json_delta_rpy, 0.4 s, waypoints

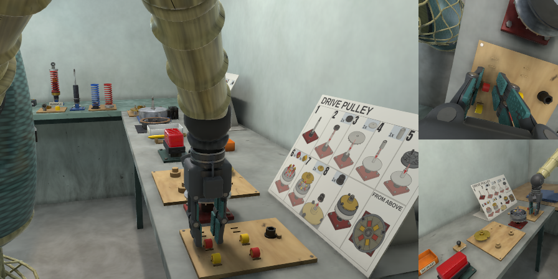R 457 -358 838, 2 8 -100, 97 -25 0, 29. Camera 122 -948 1186, 49 84 -23, 87 -50 0

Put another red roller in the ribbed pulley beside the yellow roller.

{"arm": {"position": {"x": -0.1, "y": -0.3, "z": 0.5}, "rotation": {"roll": 0.0, "pitch": 0.0, "yaw": 0.5}, "grip": 0.07}}
